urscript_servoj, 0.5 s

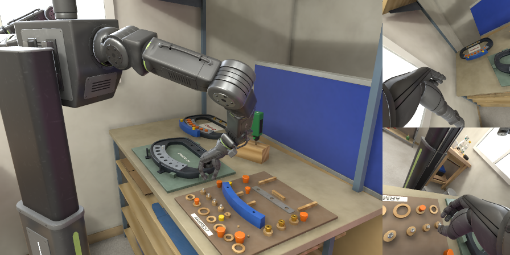R joints 17 78 -61 98 114 -54 -111, 281 -348 96, 1 0 -100, -28 96 0, 15, tips 12 26 104, 20 54 105, 6 53 106, -8 34 55, -18 33 50. L joints -66 79 94 128 87 -81 27, 383 400 489, 0 0 -100, -100 0 0, 81, tips 13 10 103, 18 -89 104, 3 -90 105, -11 -90 102, -24 -88 86. Torso joints 890. Base. Camera -530 -805 609, 79 52 -33, 54 -84 -2
servoj([0.2931, 1.3594, -1.0611, 1.7173, 1.9955, -0.9445, -1.9439]) # right
rq_move(206) # right
set_thumb([0.012, 0.026, 0.104]) # right
set_index([0.020, 0.054, 0.105]) # right
set_middle([0.006, 0.053, 0.106]) # right
set_ring([-0.008, 0.034, 0.055]) # right
set_little([-0.018, 0.033, 0.050]) # right
servoj([-1.1576, 1.3744, 1.6455, 2.2287, 1.5111, -1.4155, 0.4696]) # left
rq_move(0) # left
set_thumb([0.013, 0.010, 0.103]) # left
set_index([0.018, -0.089, 0.104]) # left
set_middle([0.003, -0.090, 0.105]) # left
set_ring([-0.011, -0.090, 0.102]) # left
set_little([-0.024, -0.088, 0.086]) # left
set_torso([0.890])
set_base([0.000, 0.000, 0.0000])

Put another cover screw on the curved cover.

servoj([0.2704, 1.3269, -1.0760, 1.5221, 1.9326, -1.1667, -2.3577]) # right
set_little([-0.017, 0.033, 0.049]) # right
servoj([-1.1581, 1.3754, 1.6450, 2.2277, 1.5103, -1.4151, 0.4696]) # left
